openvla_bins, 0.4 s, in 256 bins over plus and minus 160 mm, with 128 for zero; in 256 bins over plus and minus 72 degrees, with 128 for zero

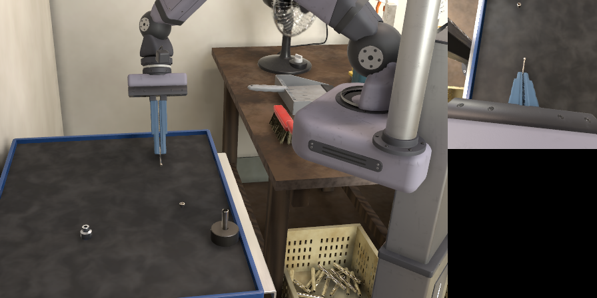R -142 -1 1325, 4 100 1, -99 4 -12, 2. Camera 634, 3 -89 -46

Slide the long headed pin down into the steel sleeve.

138 116 100 119 104 129 0
